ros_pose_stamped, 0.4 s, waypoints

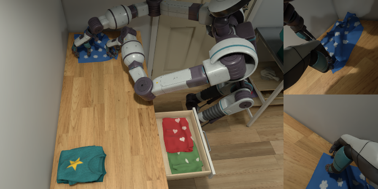R 983 -131 863, 0 -1 -100, 97 25 0, 52, tips 21 22 153, 30 94 155, 6 95 155. L 770 -189 836, 0 0 -100, -100 4 0, 0, tips 20 -47 154, 29 -64 155, 4 -59 153. Base. Camera 499 1084 2019, 2 -61 -79, -99 -10 5
right_pose: {position: {x: 0.9835, y: -0.1307, z: 0.8630}, orientation: {x: 0.614, y: 0.790, z: -0.003, w: 0.001}}
right_gripper: {position: 0.0519}
right_thumb: {thumb_x: 0.0212, thumb_y: 0.0221, thumb_z: 0.1533}
right_index: {index_x: 0.0298, index_y: 0.0941, index_z: 0.1547}
right_middle: {middle_x: 0.0062, middle_y: 0.0947, middle_z: 0.1548}
left_pose: {position: {x: 0.7696, y: -0.1893, z: 0.8362}, orientation: {x: -0.691, y: 0.723, z: 0.001, w: 0.002}}
left_gripper: {position: 0.0000}
left_thumb: {thumb_x: 0.0202, thumb_y: -0.0470, thumb_z: 0.1538}
left_index: {index_x: 0.0290, index_y: -0.0642, index_z: 0.1553}
left_middle: {middle_x: 0.0042, middle_y: -0.0589, middle_z: 0.1532}
base: {forward: 0.0000, left: 0.0000, turn_left: 0.000}

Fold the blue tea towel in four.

right_pose: {position: {x: 0.9804, y: -0.1242, z: 0.8277}, orientation: {x: 0.613, y: 0.790, z: -0.003, w: 0.000}}
right_thumb: {thumb_x: 0.0214, thumb_y: 0.0227, thumb_z: 0.1533}
right_index: {index_x: 0.0297, index_y: 0.0934, index_z: 0.1547}
left_pose: {position: {x: 0.7696, y: -0.1891, z: 0.8361}, orientation: {x: -0.691, y: 0.723, z: 0.000, w: 0.001}}
left_thumb: {thumb_x: 0.0260, thumb_y: -0.0839, thumb_z: 0.1371}
left_index: {index_x: 0.0286, index_y: -0.0382, index_z: 0.1434}
left_middle: {middle_x: 0.0067, middle_y: -0.0496, middle_z: 0.1477}
base: {forward: 0.0000, left: -0.0001, turn_left: -0.001}
